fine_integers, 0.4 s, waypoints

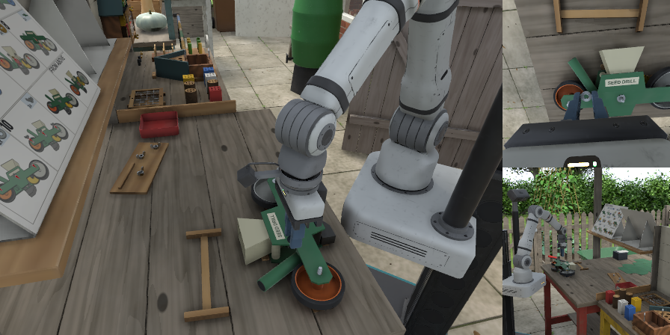R 198 457 118, 1 0 -100, 68 -74 1, 21. Base. Camera 51 865 568, 41 -71 -57, -87 -50 0
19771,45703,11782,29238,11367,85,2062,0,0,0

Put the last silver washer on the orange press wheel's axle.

14012,46675,11614,29255,11385,-5,0,20,0,0
